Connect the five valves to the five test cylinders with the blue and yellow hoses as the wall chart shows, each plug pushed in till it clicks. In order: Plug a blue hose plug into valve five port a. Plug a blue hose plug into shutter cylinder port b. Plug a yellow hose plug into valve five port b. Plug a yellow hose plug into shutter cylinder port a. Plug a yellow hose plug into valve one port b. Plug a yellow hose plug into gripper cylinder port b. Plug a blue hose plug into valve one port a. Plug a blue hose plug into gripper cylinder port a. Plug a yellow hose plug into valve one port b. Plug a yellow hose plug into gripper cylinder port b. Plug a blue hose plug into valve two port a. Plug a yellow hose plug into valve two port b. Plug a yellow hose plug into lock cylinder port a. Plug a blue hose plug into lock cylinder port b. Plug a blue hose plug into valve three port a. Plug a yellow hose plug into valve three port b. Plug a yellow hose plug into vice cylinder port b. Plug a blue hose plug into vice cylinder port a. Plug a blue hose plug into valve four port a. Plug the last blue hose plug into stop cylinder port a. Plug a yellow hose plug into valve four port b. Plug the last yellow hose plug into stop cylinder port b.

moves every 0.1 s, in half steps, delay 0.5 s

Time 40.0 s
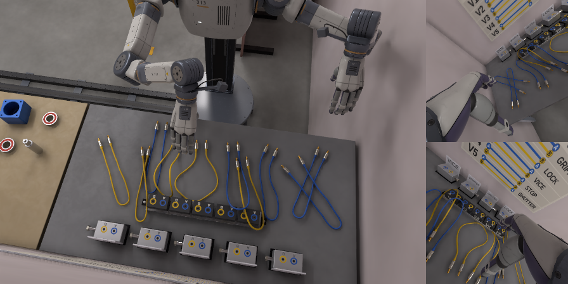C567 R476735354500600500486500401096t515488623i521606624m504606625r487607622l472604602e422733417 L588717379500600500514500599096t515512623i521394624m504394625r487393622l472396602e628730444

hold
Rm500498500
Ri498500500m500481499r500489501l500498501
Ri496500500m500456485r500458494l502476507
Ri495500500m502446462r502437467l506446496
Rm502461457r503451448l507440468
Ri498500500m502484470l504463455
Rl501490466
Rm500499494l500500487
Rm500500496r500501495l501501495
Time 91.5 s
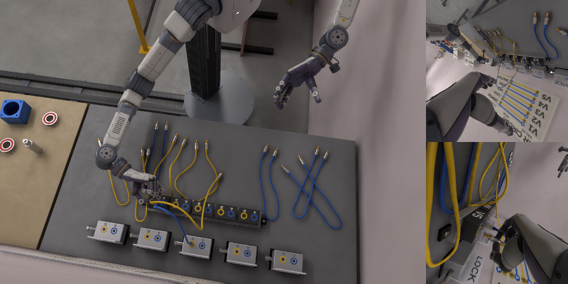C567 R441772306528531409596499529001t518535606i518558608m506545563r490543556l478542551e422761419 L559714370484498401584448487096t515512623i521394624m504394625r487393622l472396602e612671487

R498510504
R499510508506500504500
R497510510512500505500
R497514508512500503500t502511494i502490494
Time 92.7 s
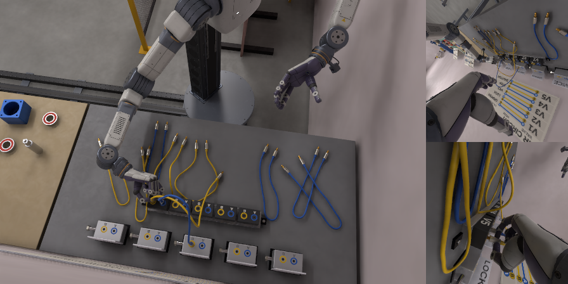C567 R440778308527537411596500529001t517536606i522558609m506545563r490543556l478542551e422762420 L559714371484498401584448487096t515512623i521394624m504394625r487393622l472396602e612671487

Rt505519488
hold
hold
hold
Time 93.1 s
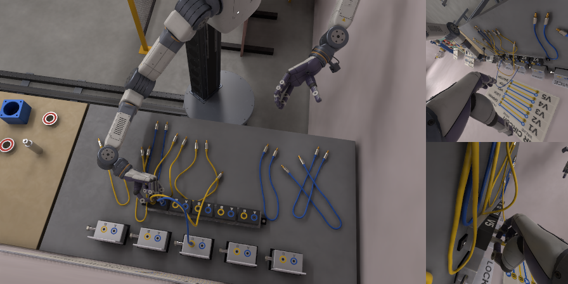C567 R440780308527537411596500529001t516536605i518558608m506545563r490543556l478542551e423762420 L559714371484498401584448487096t515512623i521394624m504394625r487393622l472396602e612671487

hold
R496524498
R498512500t505518489i504481487
R500502500t504513493i503485491
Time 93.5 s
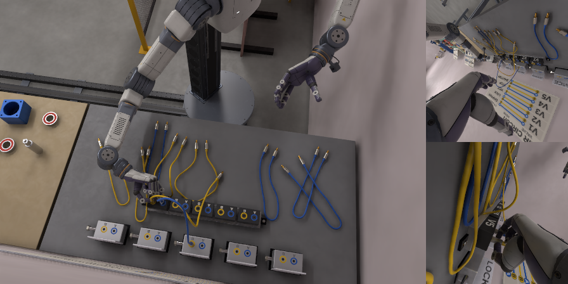C567 R440781308527536411596500529000t515536605i518558608m506545563r490543556l478542551e422762420 L560714371484498401584448488096t515512623i521394624m504394625r487393622l472396602e612671487

R500500500t501505498i501495498
Rt500499500i500501500
Rt499497500i499503500
R500500500t499495500i499505500
Rt501493501i499506499m500499505r500498504l500500503
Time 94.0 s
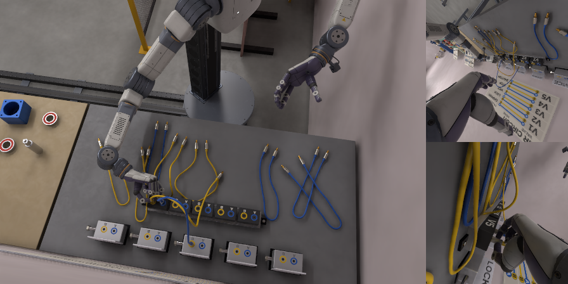C567 R440781308527537411596500529000t515536605i518558609m506545563r490543556l478542551e422762420 L559714371484498401584448487096t515512623i521394624m504394625r487393622l472396602e612671487

Rt502496501i500504499m500499506r500499503l500499503
R500500500i500501499m500500506r500498506l501498506
R498498502t501495500i499505500m500500506r500499504l500499503
R495492516t499485504i498517505m500500505r500500504l500500503
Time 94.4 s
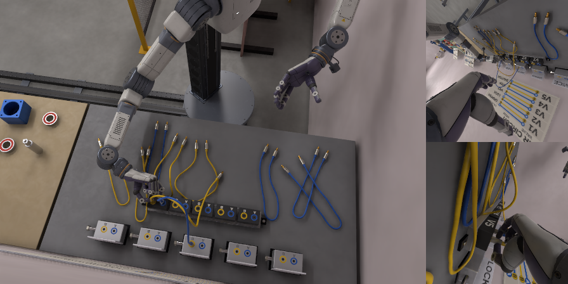C567 R440781309527538411596500529004t515534606i518561609m506545563r490543556l478542551e422762420 L559714371484498401584448487096t515512623i521394624m504394625r487393622l472396602e611671487

R490484533t499482512i498524516r500500502l500500502
R486470553506504498500t499477517i499525516m500500502r500500502
R485456565514508497500t502482512r500500502
R491440567524514496500t500489505i500505502r500500502l501500501
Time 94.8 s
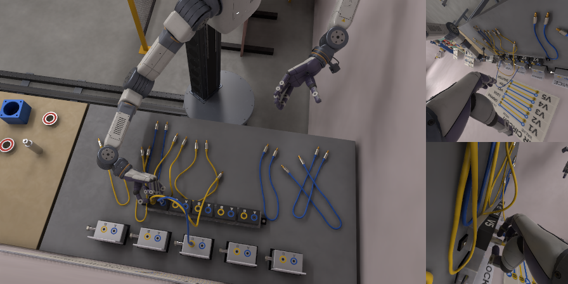C567 R439781309527538411596500529011t516529607i518565608m506544569r490541561l478540556e422762420 L559714370484498401584448487096t515512623i521394624m504394625r487393622l472396602e611671487

R502432560530518496500t499496501r500499501e456472555
R523432546532520494500r500499501e459464539
R544438533534520494500t499505500i500495500l500499501
R559454518533520492500t500509496i500488493
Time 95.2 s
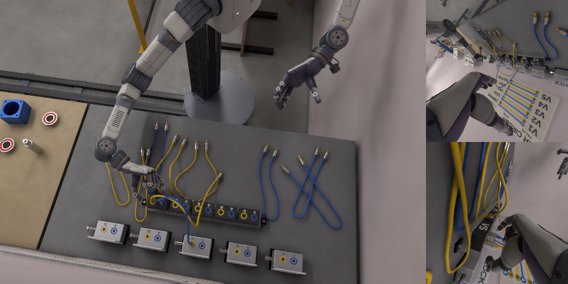C567 R437776316525540412596498527050t516504623i515595625m506544574r490541564l478540558e419763427 L559714370484498401584448487096t515512623i521394624m504394625r487393622l472396602e612671487

R567466509534520494500t500510492i500489491
R573478505534520494500t500511485i501488483
R574484503534520494500t500509486i501490488
R570490503533520492500t501511490i501490493
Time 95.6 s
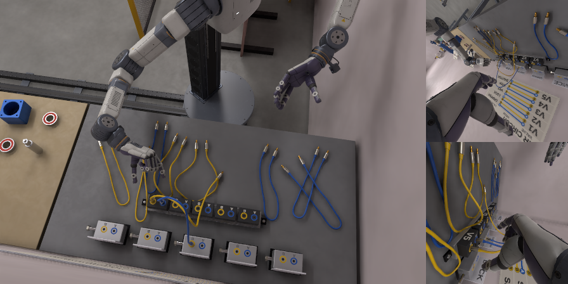C567 R439763328516557419599491513058t515498625i515597626m506544574r490540566l479540559e411758438 L559714370484498401584448487096t515512623i521394624m504394625r487393622l472396602e612671487

R570494503533520492500t501511496i501491499
R570498503534520494500t502509498i501495499
R570502503534520494500t502508500i501495500e498456448
R572508503534520494500t500497499i501498499l500500499
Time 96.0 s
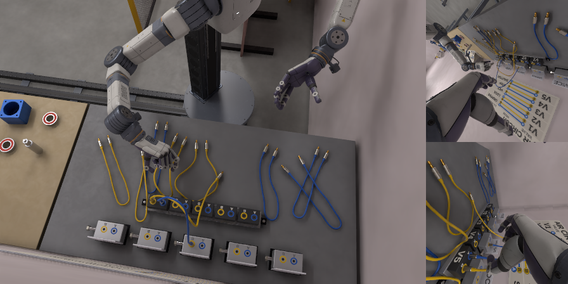C567 R453757331508574433599486496034t515513613i516579611m506544574r490540566l479539560e406750436 L559714370484498401584448487096t515512623i521394624m504394625r487393622l472396602e612671487

R570516503534520494500t499500499i501494498m500500498r500501498l500501498
R570522503534520494500t499500500i500498500m500499500r500501500l501500500
R570532503534522494500t500503500m500500501
R566546501534520494500t501501500i500500501m500500501r500500501l500500501
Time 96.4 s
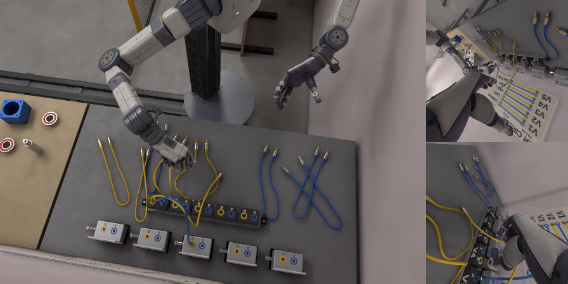C567 R467757332503588452596485478017t517525607i517569608m506544574r490540566l479539560e405743427 L559714370484498401584448487096t515512623i521394624m504394625r487393622l472396602e612671487

R560558502534520494500t501506498i501494498m500500498r500500498l500500498
R550570500530518494500t501502500i499500500m499500500r500499500l500501500e521462454
R540574501526516494500i499502501m500500501l500500501e519464461
R524572502516510497500t500499501r500500501l500500501e514474473
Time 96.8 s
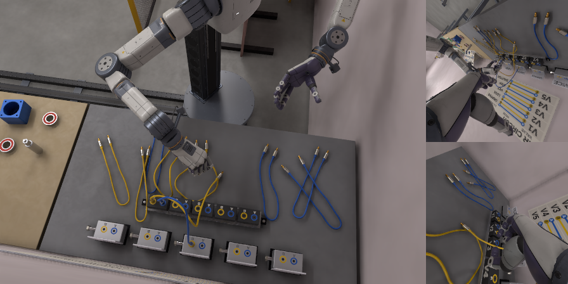C567 R482761333502597474591488461014t517526606i518565607m506543574r490541566l479539559e406734415 L559714370484498401584448487096t515512623i521394624m504394625r487393622l472396602e611671487

R514560501
R508546501
R504532502
R500518500
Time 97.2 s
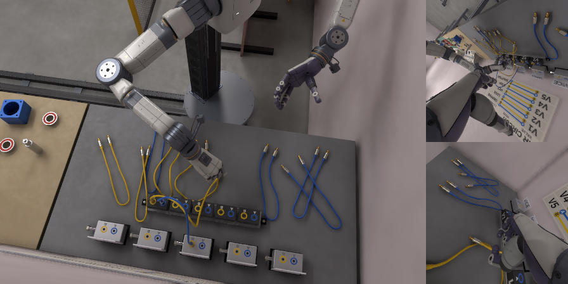C567 R493774334504600496585495447009t518529606i518563607m506543573r490540565l479539559e411727405 L559714370484498401584448487096t515512623i521394624m504394625r487393622l472396602e611671487

hold
R500500500
hold
R500504500t500499500
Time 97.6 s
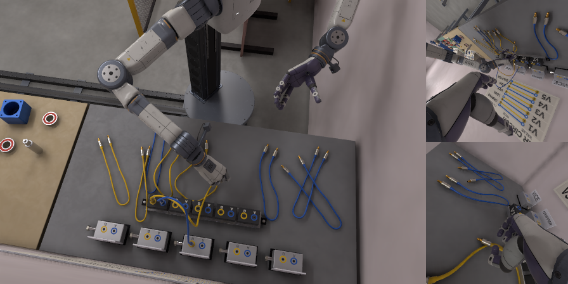C567 R496785335504600501583497444011t518529606i517566608m506543574r490540566l479539560e413722400 L559714370484498401584448487096t515512623i521394624m504394625r487393622l472396602e611671487

R504516500500502500500
R508530497498502500500
R508538497498502502500
R506538498498502502500
R504530500
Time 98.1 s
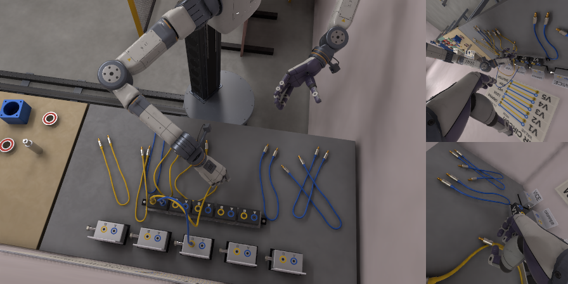C567 R496787335505600501583497444011t518529606i517566608m506543574r490540566l479539560e413722400 L559714370484498401584448487096t515512623i521394624m504394625r487393622l472396602e611671487

R502522500
R500512500
hold
hold
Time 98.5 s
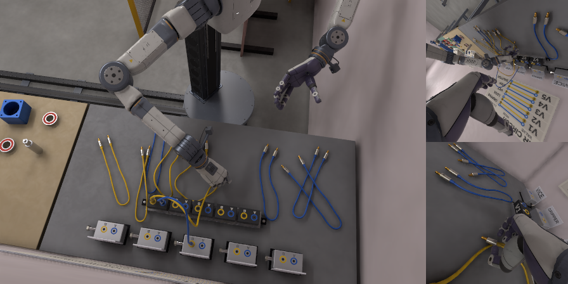C567 R498793334504600500582497443012t518528606i517566608m506543575r490540566l479539560e415720397 L559714370484498401584448487096t515512623i521394624m504394625r487393622l472396602e611671487

Rt500505500i501495500
hold
Ri501495500
Ri500495500
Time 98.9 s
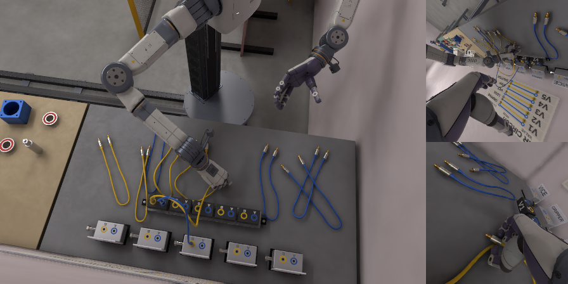C567 R498797334504600500582497443012t518528606i517566608m506543574r490540566l479539560e417717395 L559714370484498401584448487096t515512623i521394624m504394625r487393622l472396602e611671487

Rt500502500i500495500
Rt500503500i500500499
Rt500502499i501496498m500500499
Rt501508496i502490495m500500497r500500497l500500498
